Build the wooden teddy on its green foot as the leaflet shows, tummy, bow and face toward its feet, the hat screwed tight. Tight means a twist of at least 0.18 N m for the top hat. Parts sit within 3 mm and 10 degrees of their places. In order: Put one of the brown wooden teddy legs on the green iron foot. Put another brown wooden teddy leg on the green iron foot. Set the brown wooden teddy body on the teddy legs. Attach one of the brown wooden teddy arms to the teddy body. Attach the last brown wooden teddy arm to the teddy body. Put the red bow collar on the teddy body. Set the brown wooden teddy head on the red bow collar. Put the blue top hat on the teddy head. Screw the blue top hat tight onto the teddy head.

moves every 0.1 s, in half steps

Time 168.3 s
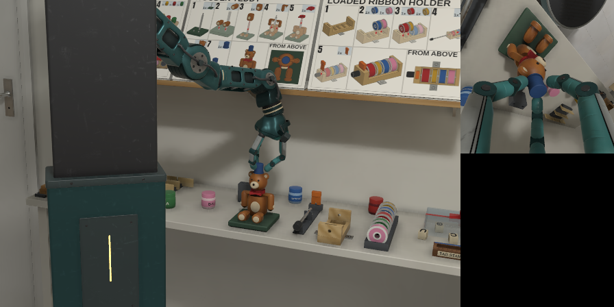C514 R524614684471596505406471516033t500475652i521512653m479512652e475536643

hold
hold
Rt500505500i495497500m504498500
hold
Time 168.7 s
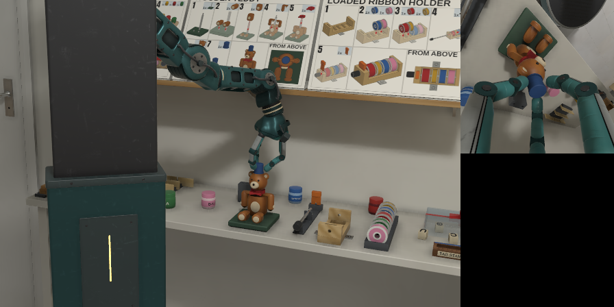C514 R524614684471596505406471516029t500477652i520511653m480511652e475537643

Rm504498500
Rt500499500i495497500m504497500
Rt500504498i494497497m505497498
Rt500513494i483490490m516491491
Rt500522489i474485482m525486483
hold
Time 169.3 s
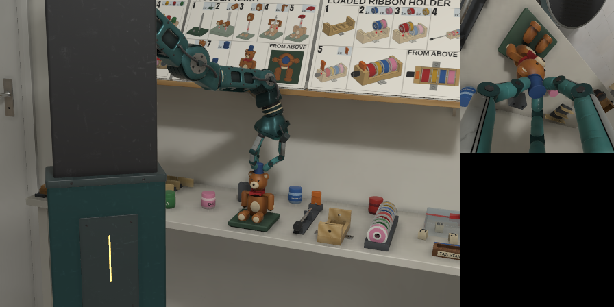C514 R524614684471596505406471516022t500480652i516509652m484509652e474537643

R500498500500512500500t500516493i480488488m519489489
R500498500500536500500
R499498497500564500500
R498498496500588500500t500517492i479487487m520488488
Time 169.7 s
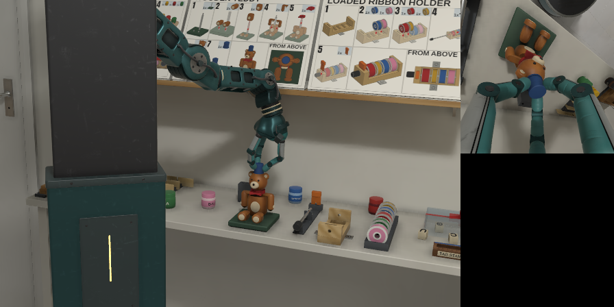C514 R524614684473596510410471533021t500480652i516509652m484509652e474537643

R498498496500604500500t500516493i480488488m519489489
R497498498502612501500
R497498498502614501500t500517492i479487487m520488488
R496498499500612500500t500519490i476486484m523486485
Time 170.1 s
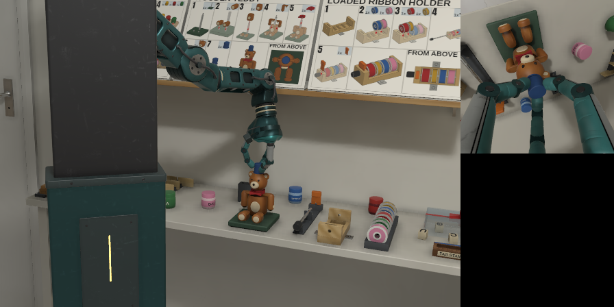C514 R524614683491596528469470590021t500480652i516509652m484509652e474538643

R496498499500612500500t500521489i474484482m525485483
R496498499502612501500t500523488i473484481m527484481
R497498501502614501500i473484481
R496498502502614501500t500522488i473484481
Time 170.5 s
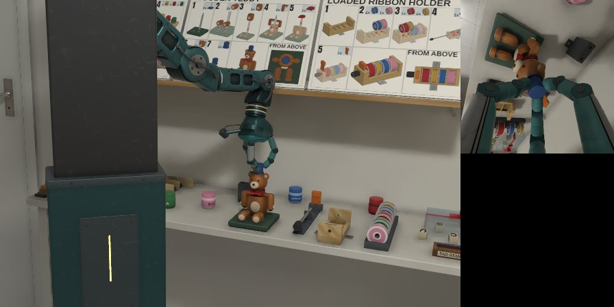C514 R524614684515596525547471583021t500481652i516509652m484509652e474537643

R496498502502612501500
R498498503502612501500t500520490i476485484m524485484
R498498503500614500500t500521489i474484482m525484482
R498498503501614498500t500520490i476485484m524485484
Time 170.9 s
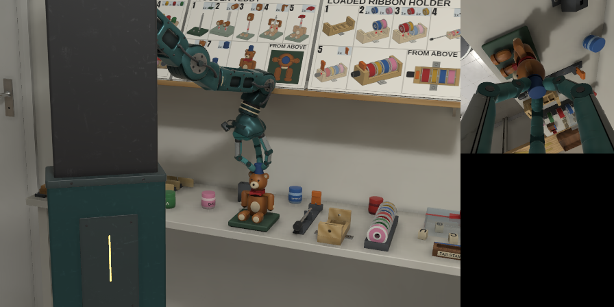C514 R524614684528596509591471530021t500481651i516509652m484509652e474537643

R499498504501614498500t500521489i474484482m525484482
R501498503503612499500t500520490i476485484m524485484
R501498503503606499500t500517492i478486486m521487486
R501498503500596500500t500519491i477486485m523486485
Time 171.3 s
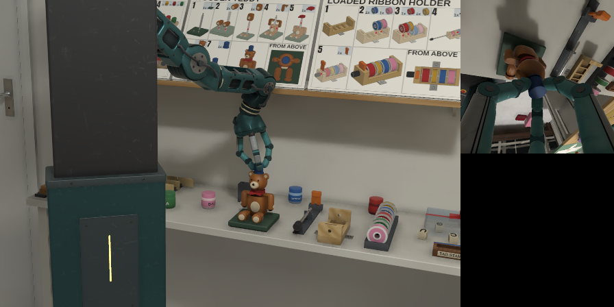C514 R524615684524596483578471445021t500481652i516509652m484509652e474537643

R501498503500580500500t500521489i474484482m525484482
R499498502501558498500t500522488i473483480m526483481
R499498502501536498500m526483481
Ri473483481m526483482
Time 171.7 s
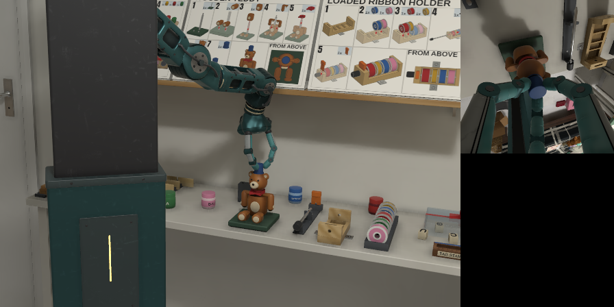C514 R524615684513596475546471416021t500481651i516509652m484509652e475536644

R497498501499504497500t500522489i473483481m526483482
Ri473483481m526483481
hold
hold
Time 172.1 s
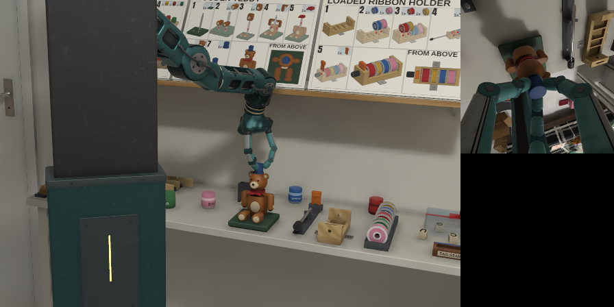C514 R524615684513596475544471415021t500481651i516509652m484509652e474537643

R497500501500500500500i473483480m526483481
Ri473483480m526483481
Ri473483481m526483482
Ri473483481m526483482
Rt500513494i483489490m517489490
Rt500502499i497498499m503498499
Rt500499500i501500500m499500500
Rt500499500i501501500m499501500
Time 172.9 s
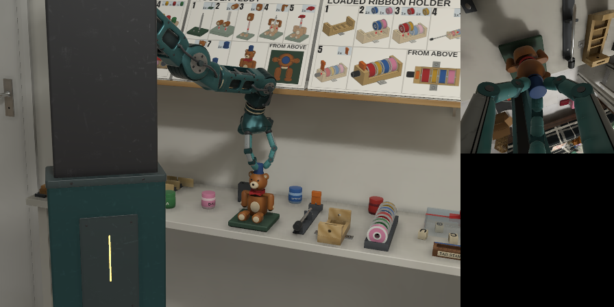C514 R524614684513596475544472415024t500480652i517510653m483510652e475537643

Rt500498499i501501499m499501499
Rt500497500i501500499m499501499
R501500498t500498500
Rm499501500
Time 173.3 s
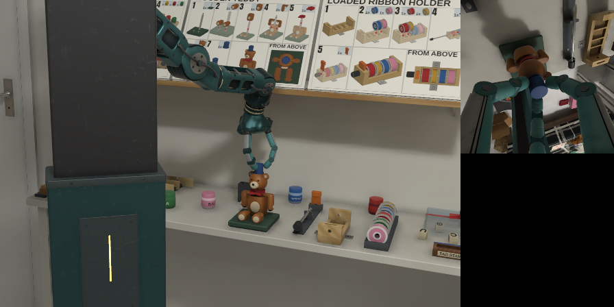C514 R523615684513596475544471415028t500477651i520511652m481511652e474537643

R501498498502498501500t500501500
R501498498511494505500
R501500496519492510500
R502502494526492515500
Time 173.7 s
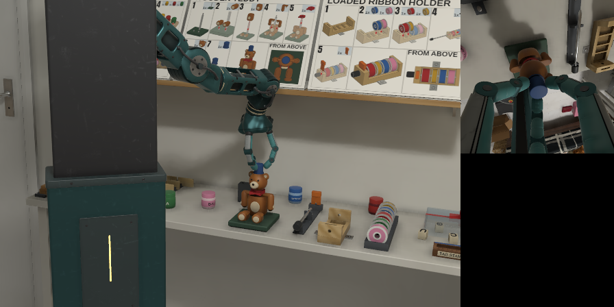C514 R523615684509598485549482415028t500478651i519511652m480511652e475538640

R503500495528492516500
R502502497523494515500
R501500498515494510500t500499500
R500500500507498504500i502501500m499501500
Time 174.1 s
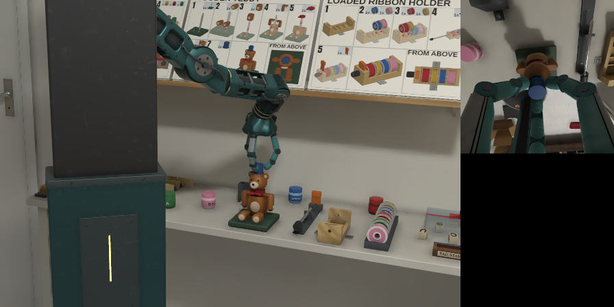C514 R524615684500600500554500416028t500478651i519511652m480511652e479537636

Rt500498501
Rt500498501m498501501
hold
Rt500503500i496498500m503498500
Rt500505500m504498500
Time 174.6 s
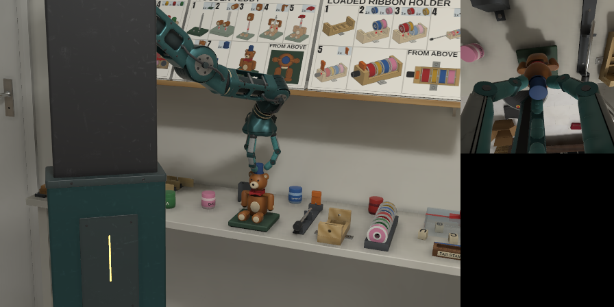C514 R524615684500600500553500415031t500476652i521512652m479512652e479537636

Rm504497500
Rt500504500i496498500m504498500
Ri501500500m504498500
Rt500509496i488493494m512493494
Rt500520489i474485483m525485483
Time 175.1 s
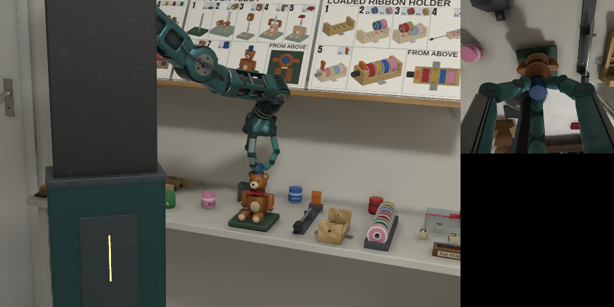C514 R524615684500600500553500415023t500481653i518511653m483510653e479537636

Rt500525485i468482477m530483477
R500500500500508500500t500520489i473484482m526485482
R500500500500532500500
R500500500500554500500t500521488i472484481m527484481
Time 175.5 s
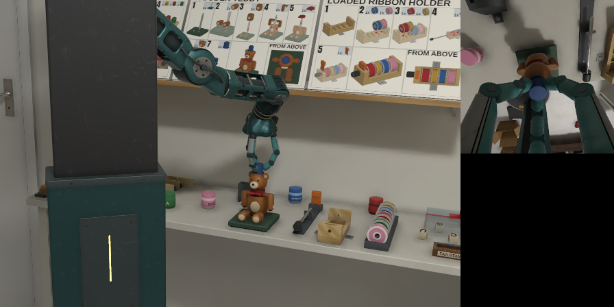C514 R524615684500600500545500410020t500483651i517510652m484509652e477539635

R500502500501570498500t500524486i469482477m530483477
R500502500501568498500t500527483i466481473m533481473
R500502500500550500500t500528483i465480472m535480472
R500502500500534500500
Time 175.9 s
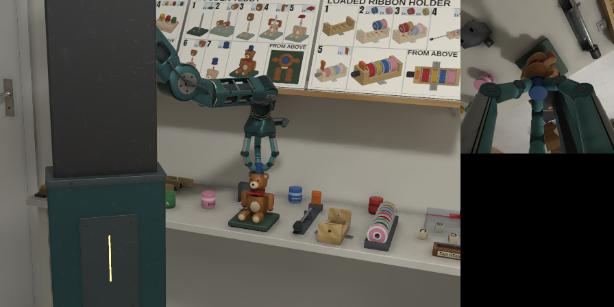C514 R524615684500600500504500400020t500483651i516510651m484509651e469548631

R500502500500528500500t500527483
R500502500500526500500
R500502500500526500500
R500502500500526500500
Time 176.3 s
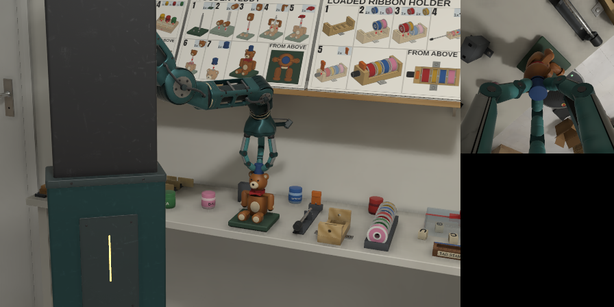C514 R524615684500600500484500401019t500483651i516509651m484509652e466550630

R500500500500526500500
R500500500500492500500
hold
hold
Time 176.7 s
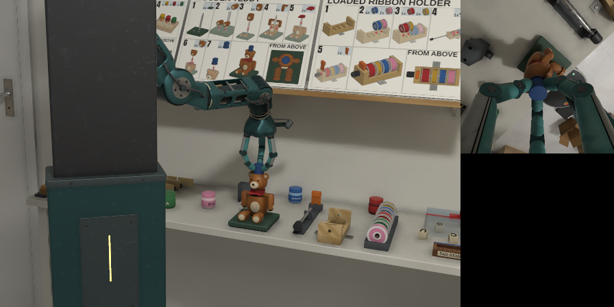C514 R524615684500600500480500402019t500483651i516509651m484509652e466550630

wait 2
Rt500516492i479488487m521488487
Rt500502499i498499499m502499499
Rt500499500i501500500m499500500
Rt500499500i501501500m499501500
Rt500498500i501501500m499501500
Rt500498500i501501500m499501500
Rt500498500i502501500m499501500
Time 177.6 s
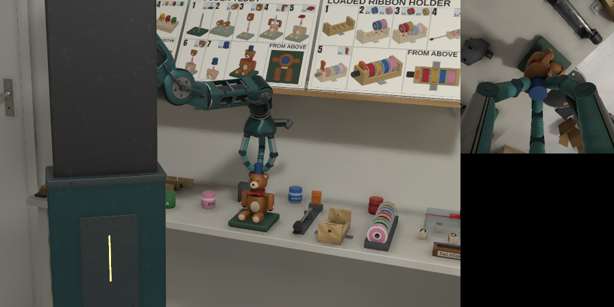C514 R524615684500600500480500402027t500479652i520511652m481511652e466550630

hold
Rt500499500m498501500
Rt500498500
R500500500500498500500m498501500
R501498498500494500500t500498500i501500500
R501496498500492500500
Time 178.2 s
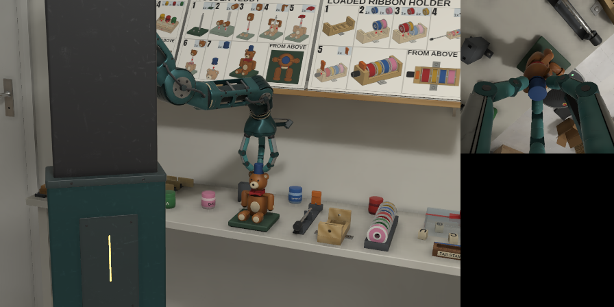C514 R524615684500600500483500401031t500476652i521512652m479512652e466550630

hold
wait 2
Rt500503500i497498500m504498500
hold
hold
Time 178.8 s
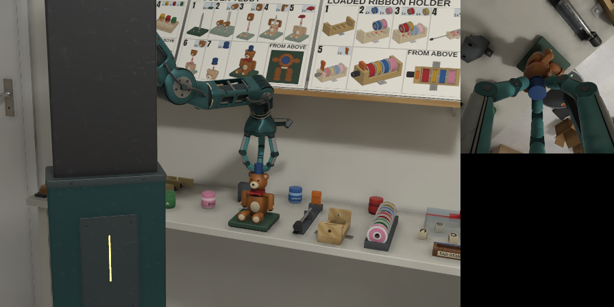C514 R524615684500600500484500401028t500478652i519511652m481511652e467550630

Rt500503500i496498500m504498500
Rt500503501m500500501
Rt500503501i496498501m499500500
Rt500508496i488493494m513492493
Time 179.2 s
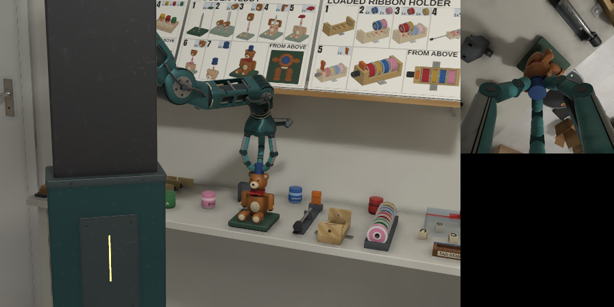C514 R524615684500600500484500401024t500480653i517510653m481511653e467550630

Rt500518490i477487485m526485484
R498502499500510500500t500520488i474485481m529483481
R500502500500528500500m527484482
R498502499500542500500t500520488i474485481m529483480
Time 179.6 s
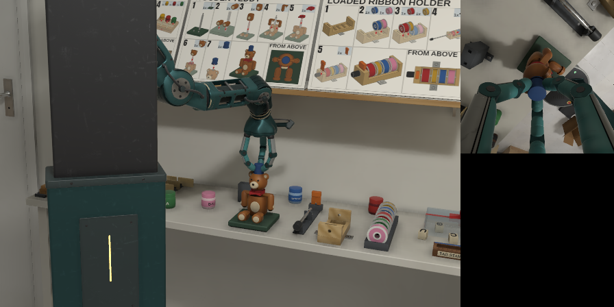C514 R524615684500600500475500403020t500482651i515509652m483510652e465551630

R498502499500552500500t500523487i471483478m532482477
R499502502501550498500t500526484i468482474m534480473
R501502503501534498500t500528482i467481473m534480472
R501502503500518500500
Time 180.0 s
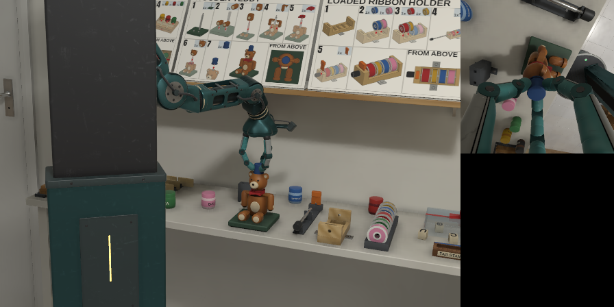C514 R524615683500600500446500416019t500481651i515509651m484509651e461553629

R501502503500512500500m534480472
R501502503500512500500
R501502503500512500500
R501502503500510500500
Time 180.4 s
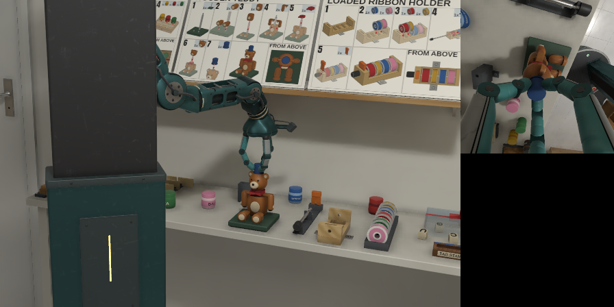C514 R524615683500600500438500421019t500481651i515509651m484509651e461553630

hold
hold
R502500501500500500500
hold
hold
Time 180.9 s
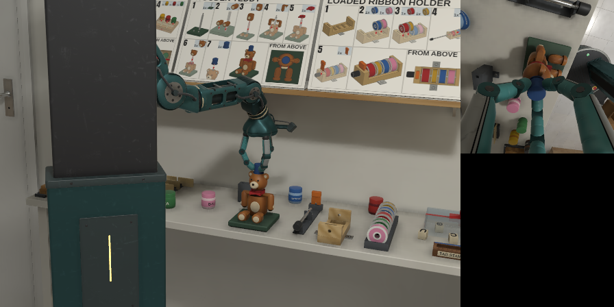C514 R524615683500600500438500421019t500481651i515509651m484509651e461553630

hold
R500500500500500500500
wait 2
Rt500528483m534479472
Rm534479473
Rt500515493i482489489m519488489
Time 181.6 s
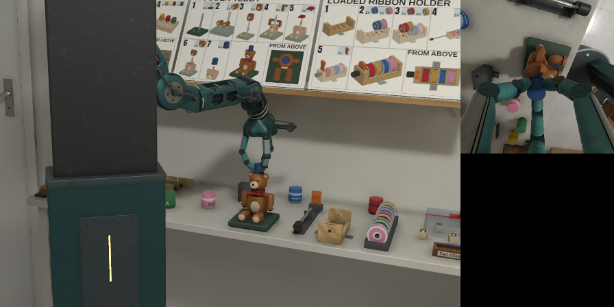C514 R524615683500600500439500421019t500481651i515508651m484509651e461553630

Rt500500499i499500500m501500500
Rt500499500i501500500m499500500
Rt500499500i501501500m499501500
Rt500499500i501501500m499501500
Rt500498500i502501500m499501500
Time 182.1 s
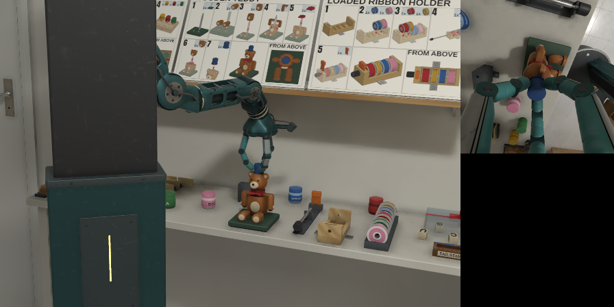C514 R524615683500600500438500421025t500479651i517510652m482510652e461553630

Rt500490500i510505500m491505499
Rt500484500i515509500m485508499
Rt500483501i516509500m484509500
Rt500490501m489506501
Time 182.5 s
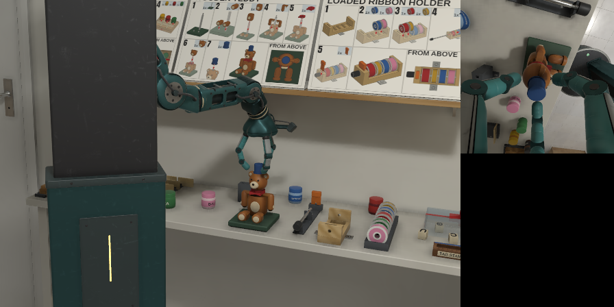C514 R524615683500600500438500421057t500462652i531518652m468518652e461553630

hold
hold
R500490500i501500501
R499470502500502500500
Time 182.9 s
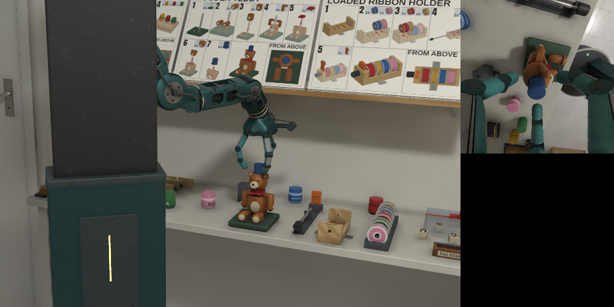C514 R524614683500600500438500422064t500460653i535520652m465520653e461553630

R495454497505500496500
R486444488510496492500
R468454472517494482500
R444472454523500472500
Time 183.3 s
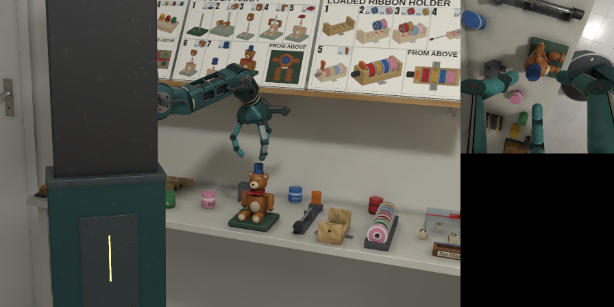C514 R520604680510599509440514421064t500460653i535520653m465520653e454558624

R430490442527504470500
R429498444524504470500
R443504453519502474500
R459504468512502482500
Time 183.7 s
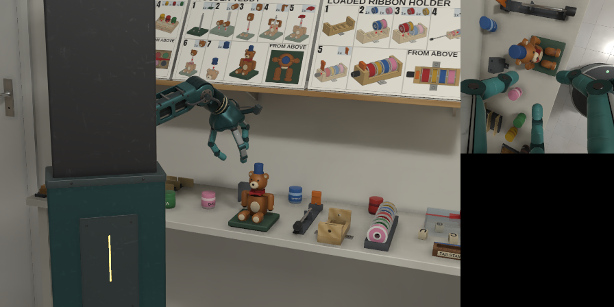C514 R506603669530592525444538427064t500460653i535520653m465520653e429566605

R479504481507502490500
R493504493
hold
R500500500500500500500
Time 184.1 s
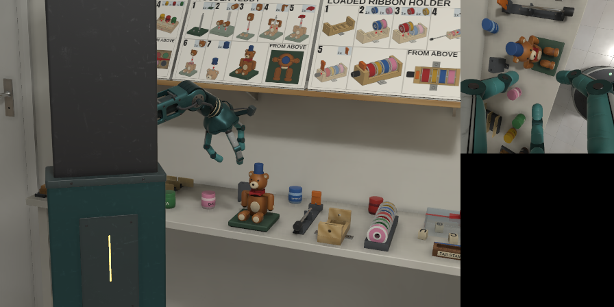C514 R505603668533591527445541428064t500460653i535520653m465520653e423567601

hold
hold
hold
hold
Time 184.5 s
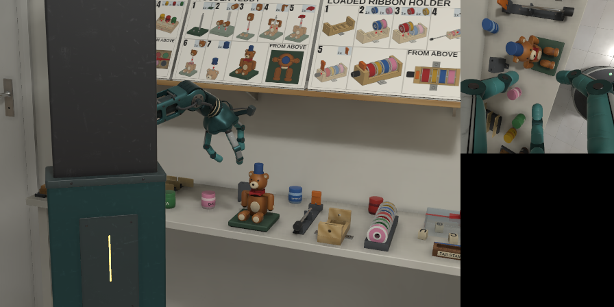C514 R505603668533591527445541428064t500460653i535520653m465520653e423567601

hold
hold
hold
hold
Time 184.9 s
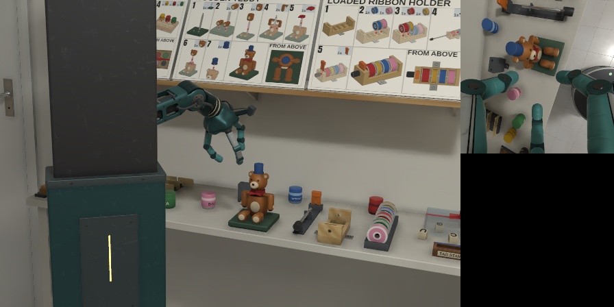C514 R505603668533591527445541428064t500460653i535520653m465520653e423567601

hold
hold
hold
hold
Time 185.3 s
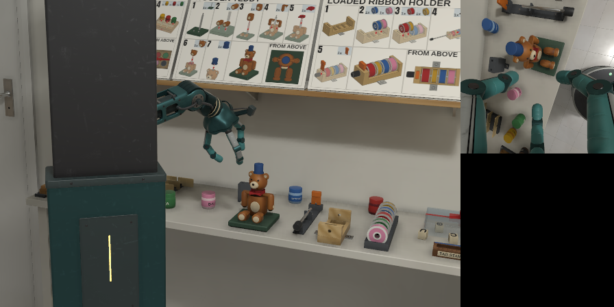C514 R505603668533591527445541428064t500460653i535520653m465520653e423567601

done
